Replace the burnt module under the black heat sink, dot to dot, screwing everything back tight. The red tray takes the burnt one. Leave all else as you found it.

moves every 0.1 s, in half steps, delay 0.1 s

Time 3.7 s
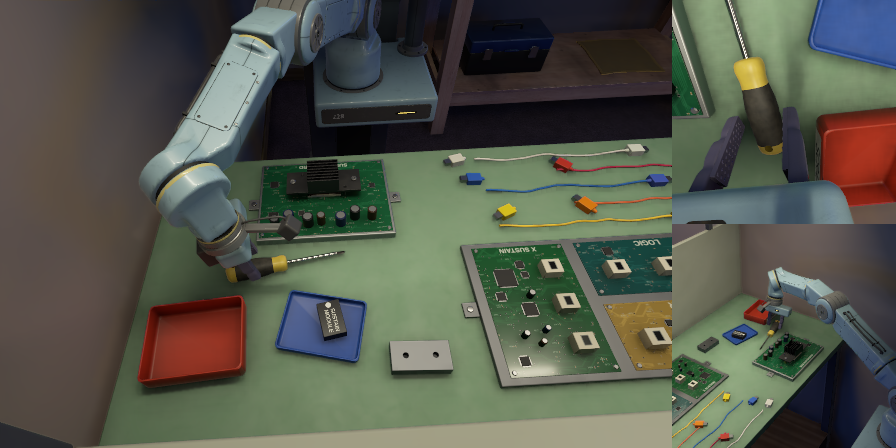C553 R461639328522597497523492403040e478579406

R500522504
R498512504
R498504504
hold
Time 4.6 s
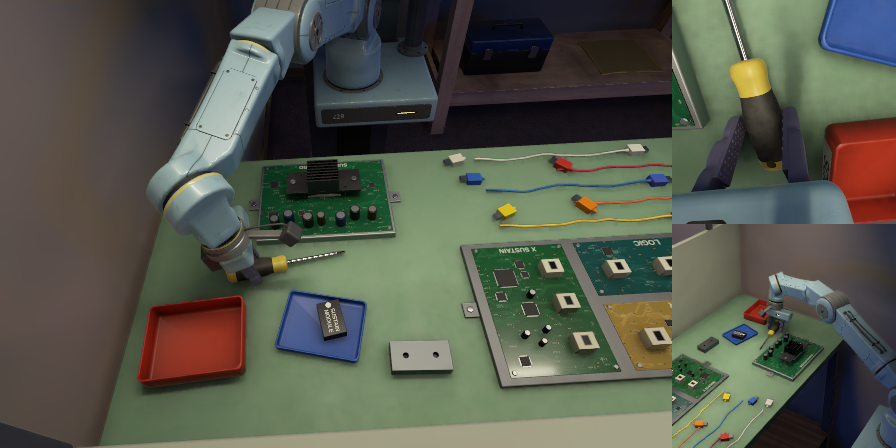C553 R461643329522597497523492403034e477579406

hold
hold
hold
hold
R500482502501502506500
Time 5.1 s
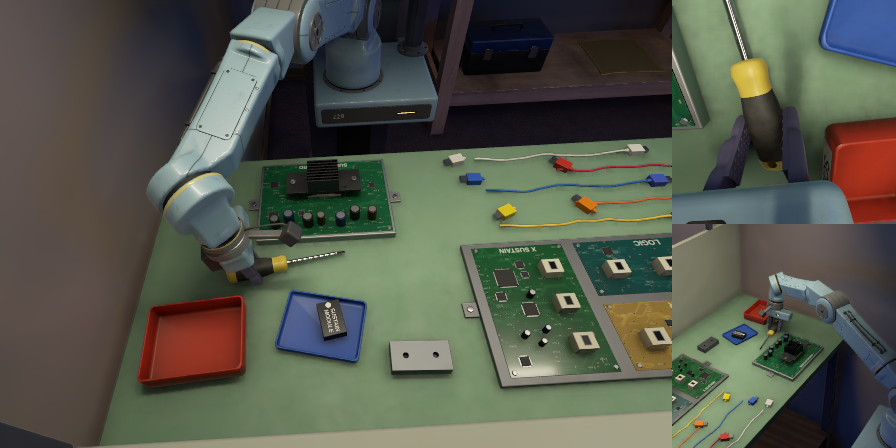C553 R461643329522597497523492403031e477579406

R500460504499502512500
R501428508500504522500
R501404510501508532500
R505390514499510536500
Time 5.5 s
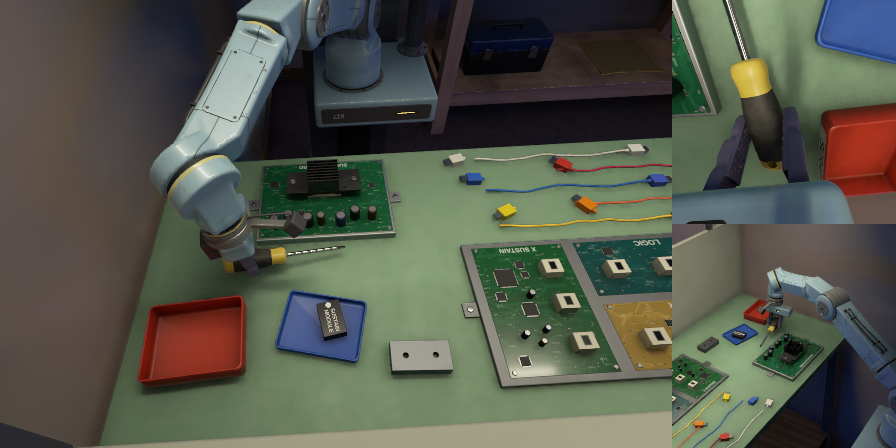C553 R461634330513599497522494403030e481572408

R510386517499510538500
R515396531500510542500e565426534
R524414544502512546500e574422546
R531430559500512548500e585422555
